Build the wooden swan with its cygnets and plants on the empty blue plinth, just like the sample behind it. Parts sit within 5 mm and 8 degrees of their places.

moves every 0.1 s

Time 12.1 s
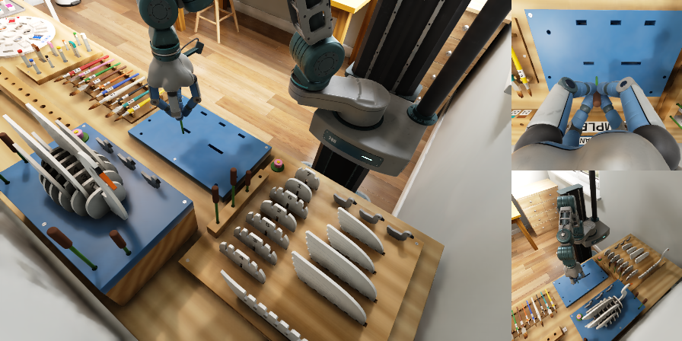C553 R456629393501600500515499401008t500487656i513500656m500514656r487500656e522540415

R447504534
R450505532
R454505529
R464505522
R476505514
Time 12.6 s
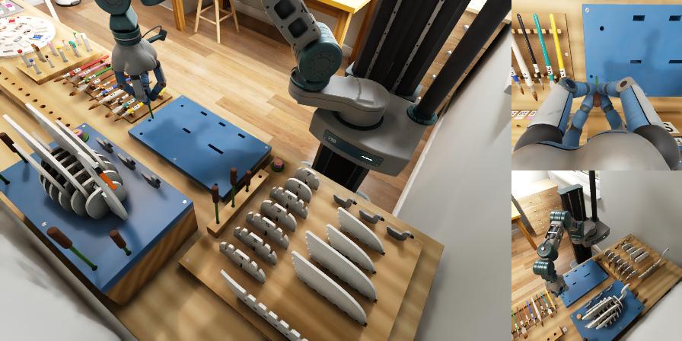C553 R432631409501600500515499401008t500487656i513500656m500514656r487500656e503551419

R488503505
hold
hold
hold
hold
R500500500
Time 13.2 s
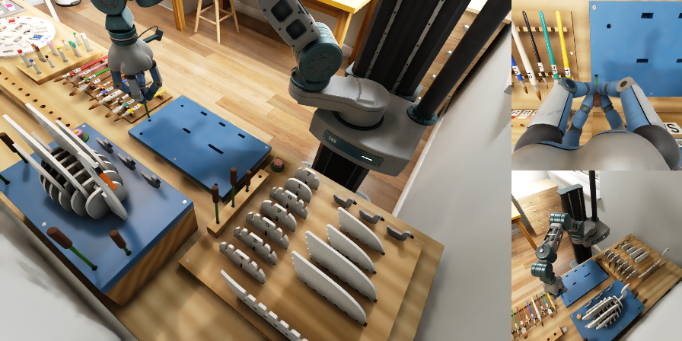C553 R430632409500600500515500401008t500487656i513500656m500514656r487500656e501553419

R500502500
R499506499
R499509499
R500510499
R500510500
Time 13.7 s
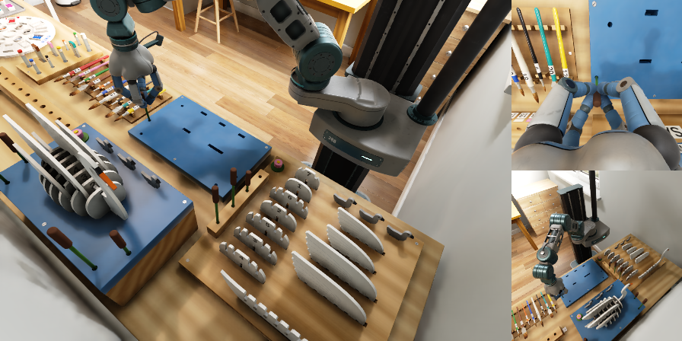C553 R430635409500600500515500401008t500487656i513500656m500514656r487500656e500554418

R500510500
R500510500
R500508500
R500505500
hold
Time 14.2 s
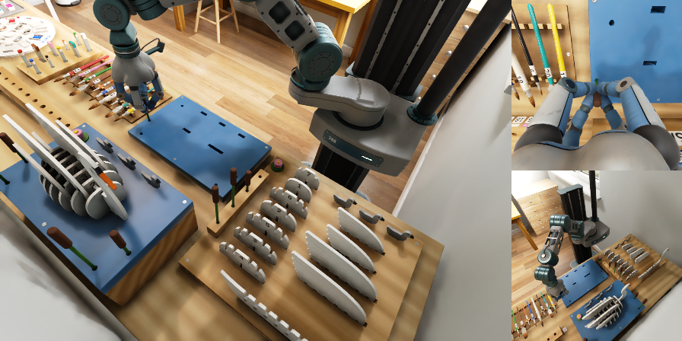C553 R430640409500600500515500401008t500487656i513500656m500514656r487500656e499555418

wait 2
Rt500504498i494500497m500493497r506500497
Rt500501500i499500500m500499500r501500500
Rt500498500i502500500m500502500r498500500
Rt500496500i504500500m500504500r496500500
Rt500491500i509500500m500509500r491500500
Rt500490500i509500500m500509500r490500500
Rt500493501r493500501
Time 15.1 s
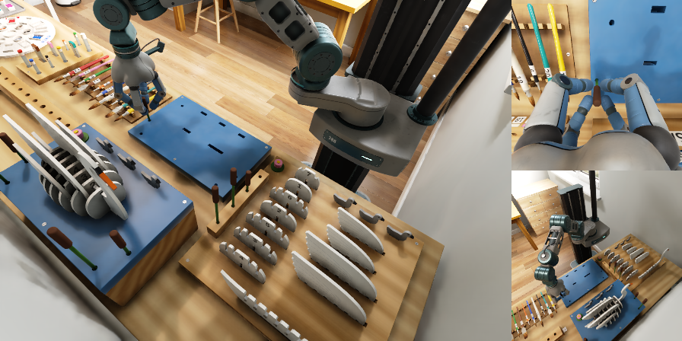C553 R430640409500600500515500401027t500477657i523500657m500523657r477500657e499555418

hold
R500495500i501500501m500501501
R500486500
R501478499e505496502
R502475498e506496502
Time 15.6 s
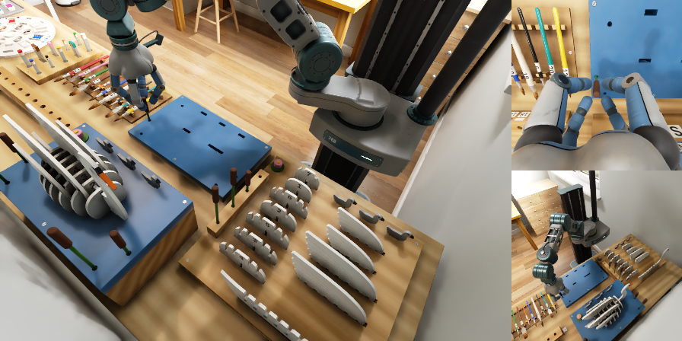C553 R430633409500600500516500401031t500475658i525500658m500525658r475500657e500554419

R506476494e509492498
R514479485e514487494
R524479474501500500500e521483491
R532477466
R537475462
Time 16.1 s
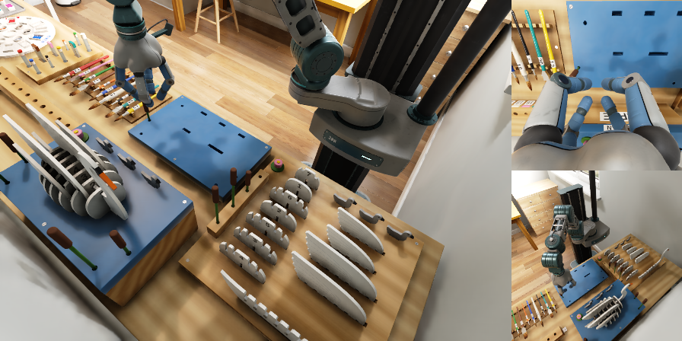C553 R442621397499600501515501401031t500475658i524500658m500525658r475500657e510546415

R538476460
R538480458
R538485455
R539489453
R539491453
